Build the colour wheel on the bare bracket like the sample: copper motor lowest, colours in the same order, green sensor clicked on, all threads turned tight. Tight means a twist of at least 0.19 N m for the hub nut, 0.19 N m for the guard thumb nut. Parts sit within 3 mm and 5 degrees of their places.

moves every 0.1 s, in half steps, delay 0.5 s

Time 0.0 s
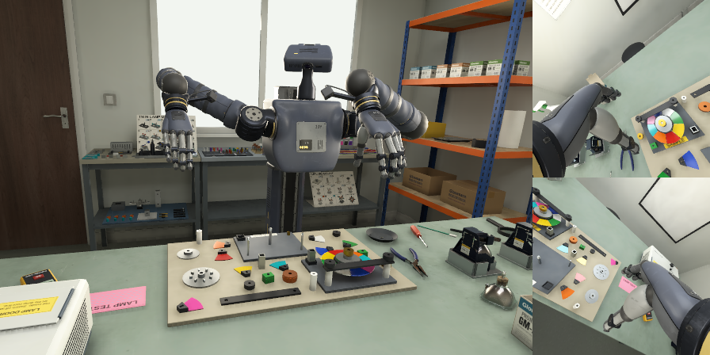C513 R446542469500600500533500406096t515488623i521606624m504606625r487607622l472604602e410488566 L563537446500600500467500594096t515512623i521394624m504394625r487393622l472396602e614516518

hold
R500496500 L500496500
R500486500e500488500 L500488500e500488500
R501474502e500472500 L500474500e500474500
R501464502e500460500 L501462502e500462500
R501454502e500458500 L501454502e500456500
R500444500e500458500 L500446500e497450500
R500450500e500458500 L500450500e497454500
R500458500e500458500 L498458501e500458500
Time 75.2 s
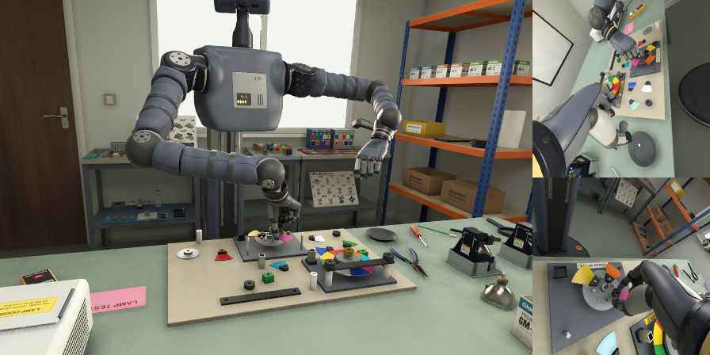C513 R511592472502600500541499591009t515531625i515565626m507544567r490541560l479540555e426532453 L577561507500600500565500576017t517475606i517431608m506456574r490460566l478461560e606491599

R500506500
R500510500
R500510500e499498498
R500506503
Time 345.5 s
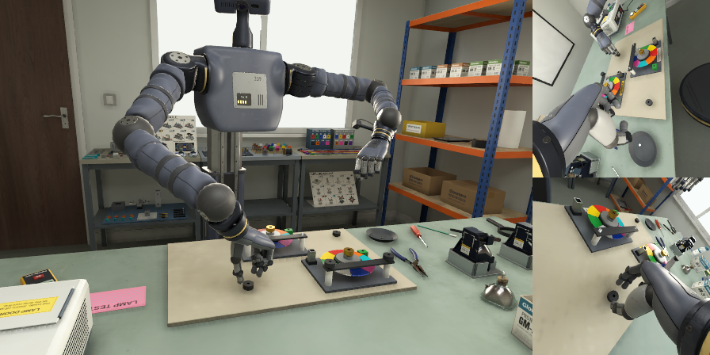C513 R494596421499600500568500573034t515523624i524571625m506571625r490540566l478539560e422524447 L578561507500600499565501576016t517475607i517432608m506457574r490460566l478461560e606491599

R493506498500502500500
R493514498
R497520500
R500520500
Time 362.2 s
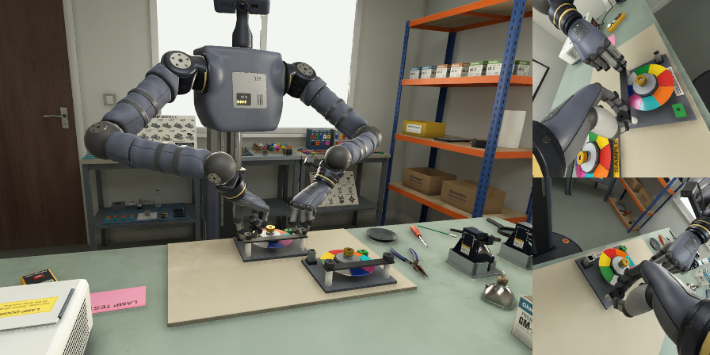C513 R490587457499600500583501555017t515531624i524562625m506563625r490540562l479539556e396528458 L528587469501600501591499541016t516469624i523439625m506436625r490460562l479461556e588530545

R500500500498612501500t501500500i501501500m500501500l500500501 L498498497501614502500t500501500i500499500m500499500l500500501
R500500500500576500500t501498500i500503500m500502500 L498498497501576502500t500502500i500498500m500498500
R500500500500530500500t501497500i500503500m500502500 L496498498503532500500t499503500i500497500m500497500
R500500500498506501500 Li500498500m500497500
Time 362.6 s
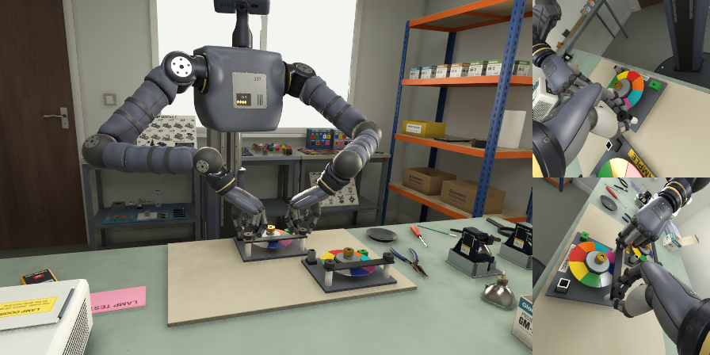C513 R490587457500600500598500480017t515530624i524562625m505562625r491540559l479540553e389542478 L528587469501600499593499464016t517469624i523439625m506437625r490460559l479460554e580526527

L497498500t499502500m500498500
Rm500502500r500500502l500500502
R501502502i499501500
Ri499502500m501502500
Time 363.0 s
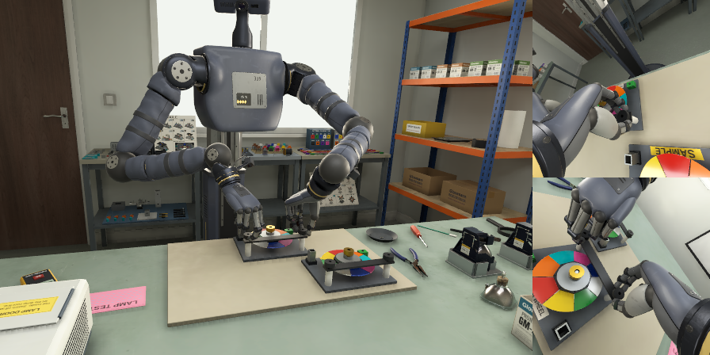C513 R490587457501600500574500432021t515528624i525564625m505564625r491540561l479540554e394553491 L528587469500600500561500421020t518471624i524437625m506435625r490460561l479460555e571523517

R501500502501476502500t500499500r500500502l500500502 L500500500500478500500
R501500502501430502500 L503502500499430498500t500499500e546512545
R500500500500398500500r500500502l500500502e460426405 L504502502499398498500
R499498498502392499500i500500501r499500502l500500502 L504500502498392501500t499499500i500498500r500500502l501500502
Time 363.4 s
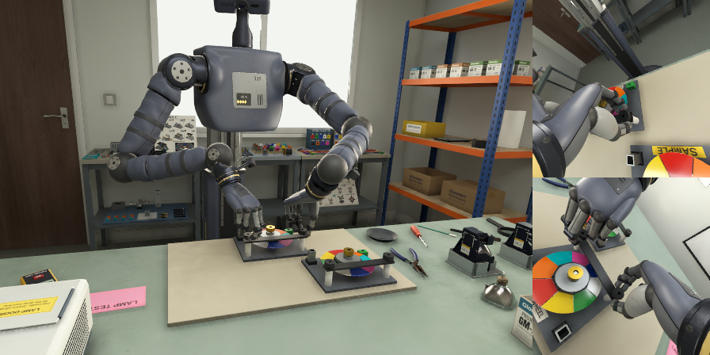C513 R490587457500600500573500432024t515527624i524566625m505567625r491540562l479540555e395553492 L528587469500600500560500420025t517474624i524435625m506433625r490460561l479460555e570523515

R499498498502394499500e505442419 L501498502498394501500t499500500l500500502
R498498497502396499500 L500500500498394501500i500498500
R499498498502396499500l501500501 L498500501498394501500t499501500r500500502l500500502
R502498499502396499500 L497500502498398501500i500499500r500500502e513538585
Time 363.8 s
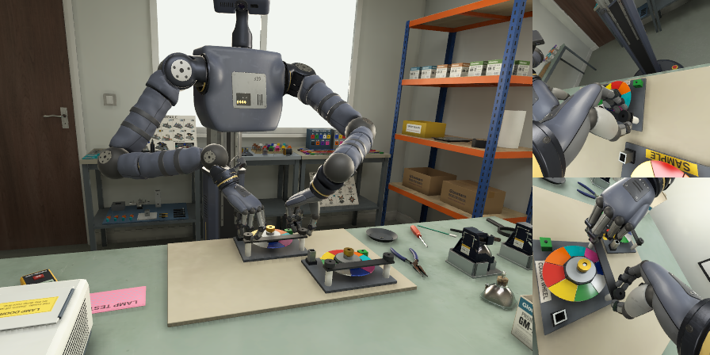C513 R490587458499600500592501460026t515526624i524567625m506568625r491540564l478540557e392549485 L528587469501600500583499444025t517474624i524435625m506433625r490460561l479460555e574524519

R503498500502396499500 L496498501498400501500l500500502e476574588
R501498502503398500500 L498500501498398501500m501499500r500500502e456582578
R500498500501398502500 L501500502500396500500
R502500499500394500500t500504500i500494500m500495500 L500500500499394498500t499495500i500505500m500504500l501501501
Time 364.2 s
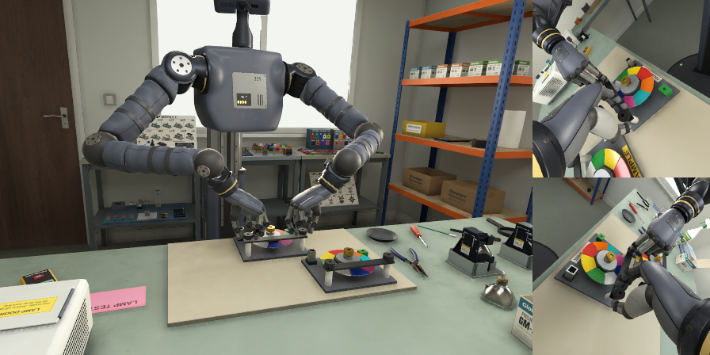C513 R490587457499600499593501536027t515526624i524567626m506568625r490540565l478540559e392536468 L528587469501600500598499521025t516473624i524433626m506433625r490460563l478460556e586528537

R502500499500388500500 L499500498499388498500
R500498500501406502500t500504500i500493499m500495500e579472472 L497500500499406498500i500506500
R500498500500490503500t500501500i500498499 L498500501499490498500t500501500i500506500m500502500
R499500498498574501500t500506499i499495499m500498499 L500500500500574497500t501499500i500501500m500501500
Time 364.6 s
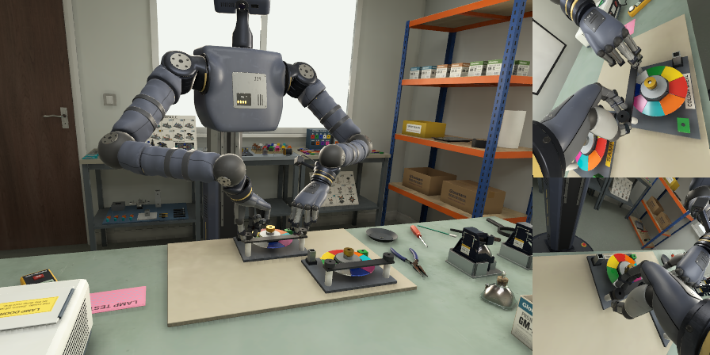C513 R490587457500600500542500591027t515526624i524567626m506568625r490540566l479540559e407534458 L527587469500600501557500582027t516474624i524432626m506432625r490460565l478460559e584541555

R498500501500606500500t501512497i499492498m500494497r500500497l500500497 L503502500500606497500t501492498i499503499m500504499r500499499l500500499
R500500500500608500500t502517495i498490497m499492496 L503502500500606500500t501484495i499506497m500506497r500500497l500500497e568436464
R500500500500606500500 L503500500501604502500t500481494i499508497m500507497
R500500500500602500500t503517495i498490497m499491497r500500497l501501498 L503500500501604502500i499508497r500500497
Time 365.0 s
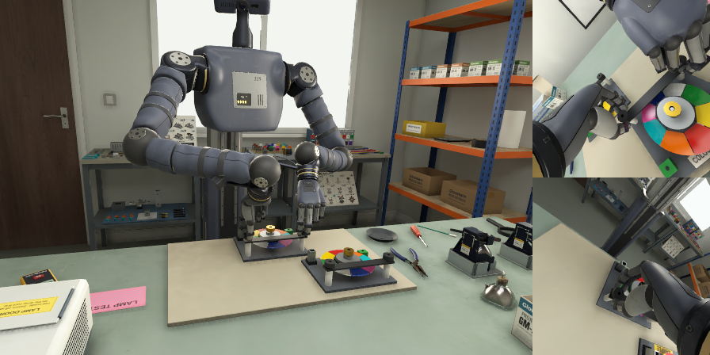C513 R491587457500600500475500597020t515528624i524564626m506564626r490540566l479540559e425531452 L527587469499600500493500600020t514471625i524437626m506435626r491460566l479461559e568554561

R500500500499602498500l501501498 L503500498500604500500i498509497m500508497r500500497l501499497
R500498500499608498500r500500497l501501498e428520561 L503500498500610500500
R501498502500610497500r500501497l500500498e450558594 L502498496501614502500t499484495r499500497
R500500500499610498500e473570605 L500498497501614502500r499500497l500500498
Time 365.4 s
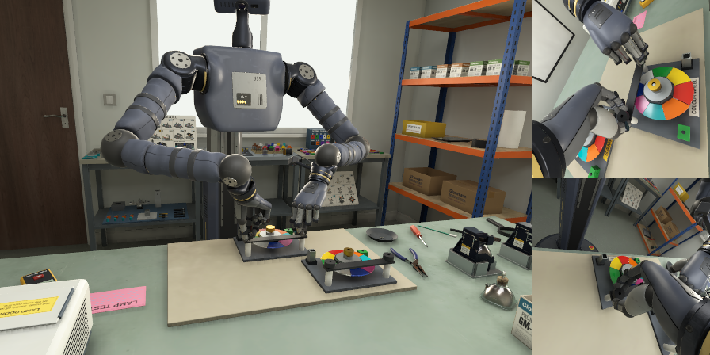C513 R490587457499600500557501582017t514530624i524562626m506563625r490540563l479540557e405533458 L527587469501600500569499572017t516469624i524438625m506436625r491460563l479461557e584539554

R500500500500612500500t502512497i499493498m500494498l500500499 L500498497500614503500t499489497i499506498m500505498r500500498
R501500502500616500500t501504499i500498499m500498499r500500501l500500501e524574607 L500500497500616503500t500496499i500502499m500501499r500500501l501500500
R500500500500596500500t500499500i500501500m500501500 L500498497501596502500t500501500i500499500m500499500r501500502l501500501
R498500501498512501500t500498500i500503500m500503500 L499498498502512499500t500502500i500498500m500498500
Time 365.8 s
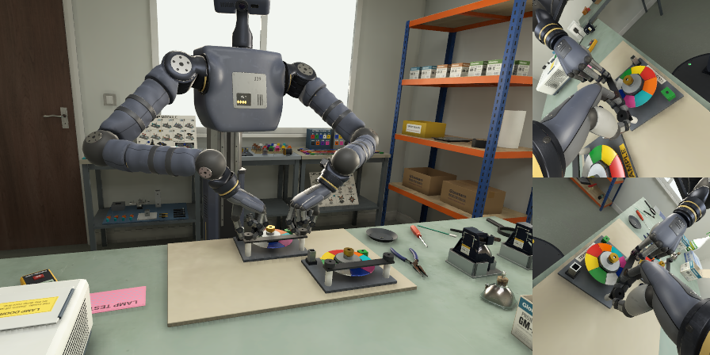C513 R490587457500600500598500518017t514530624i524561626m505562625r490540560l479541554e391539471 L528587469501600500600499500017t516469624i524438625m506436625r491460560l479460554e583532537

R501500502500426503500t501497500i499504500m500503500 L497500500500430500500t500503500i500497500m500497500r500500501l500500501
R500502500500392503500t500496500i500504500m500504500 L500500500500394500500e555526581
R499500498500390500500t500498500i500503500e497438408 L501500502500390500500i500498500m500499500
R499500498502390499500i500503500r500500502l501500501 L500498503498390501500i500498500
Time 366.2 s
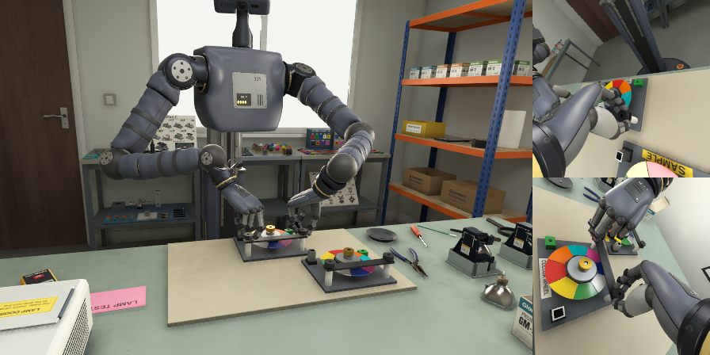C513 R490587458501600500585500448018t514529624i525562626m505563626r490540559l478541554e392550488 L528587469500600500575500434018t516470624i524437625m506435625r490460559l479460553e575528523

R500500500503388500500l501499503 L497498502498392501500t499500500r500500501l500500501
R500498500503388500500t501500500i499501500m501500500r500500504l501498503 L496498501498392501500t499501500r500500502l500500502e499552593
R501498502503390500500l500499503 L497500502500392503500r499499504e459582595
R501500502502390499500 L500502503500390500500m500499500l500500502e444580582
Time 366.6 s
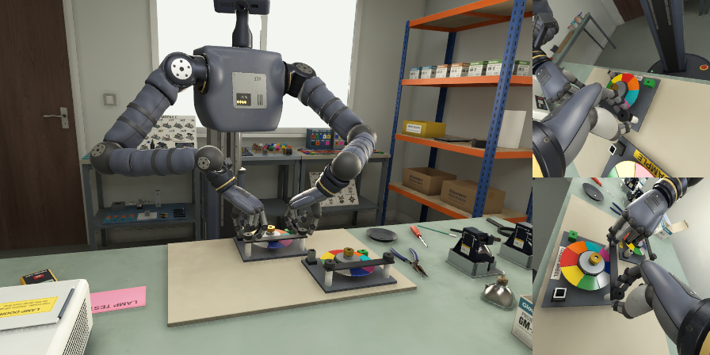C513 R490587457499600499600501494026t514526624i524566626m505567626r490540560l478541554e390544479 L528587469501600500597499477024t516473624i524434625m506433625r491460561l479460555e578530529

R501498502502388499500i500499500r500500502l500500502 L498500501499390498500r500500502l500500502
R501498502501386502500t500505500i500493500m500494500 L497500500499390498500t500495500i500505500m500504500r500500502l500501503
R503500500501384502500 L499500498500386500500
R502500499501418502500i500493499m500494499e566456461 L499500498500418500500
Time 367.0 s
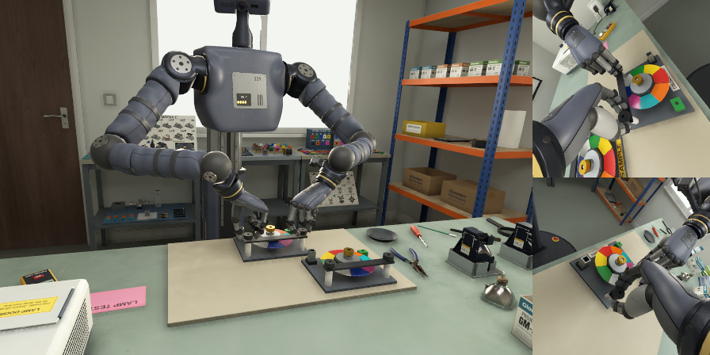C513 R490587457499600499566501575028t515526624i524569626m506568626r490540564l479539558e403537462 L527587469500600500578500563026t515474624i524433625m506433625r491460563l479460556e581542553

R500498500501508502500t500499500i500498499e494464475 L498500501500508497500t500501500i500505500m500504500
R497498500501584502500t500506498i500495498m500497498e432498506 L498502501500584497500t500495498i499502499m500502499
R499500498500614500500t501512497i499492498m500494498r500500497l500500498 L501502502502612499500t500488497i499505499m500505498r500500497l501499498e593438471
R499500498500616500500t502519495i499491498m499492497l501500497 L501502502502616499500t501481494i498507497m500506497
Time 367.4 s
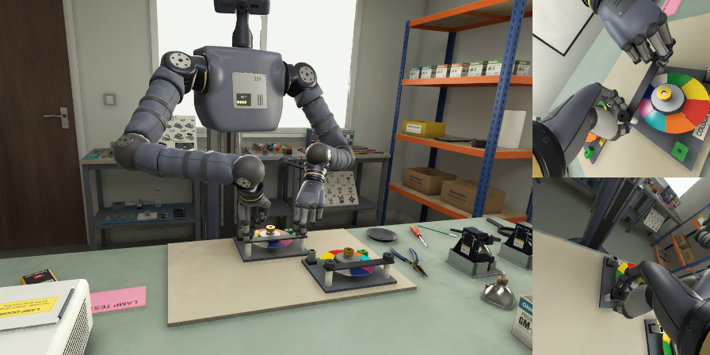C513 R490587457500600499499501600023t515527624i524565626m506565626r490540566l479539559e417535455 L527587469500600500517500599022t515472624i524435625m506434625r490460565l479461559e571552562

R498498501500614500500t503517495r500500497 L501500502501614502500t501483495m500507497r500500497l501500497
R498500501500612500500t503517495i498490497m499491497r500500497l501501497 L502500499501612502500t500483495i499508497m500508497r500500497l501500497e523454431
R498500501502612499500t504517495r500500497e419512555 L502500499501612502500r500500497
R500498503500614497500l500500498e439548585 L502500499501616502500t500484495r500500497l500500498
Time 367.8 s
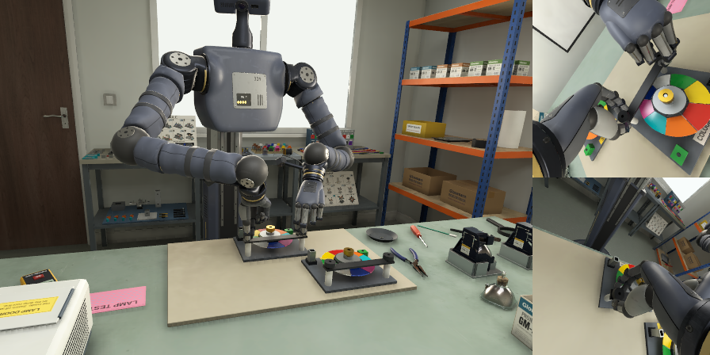C513 R490588457500600500515500599019t514528624i524563625m506563625r490540566l479539560e418530452 L527587469501600500532500595020t516471624i524437625m506436625r490460566l478461560e570553562

R502498503499616498500r500500497l500500498e465584618 L499500498501618502500r500500497l500500498
R500500503500616500500t504515496i498492498m500493497e491590626 L499500498501616502500t500486496i498507498m499507498
R500500503500618500500t502506498i499497499m500497499r500500499l500501500 L500500500501618502500t500494498i499503499m500503499r500499500l501500500
R501498502500618500500t500499500i500501500m500501500r500500502l500500501 L499500498501618502500t500501500i500499500m500499500r500500502l500500501e447454408
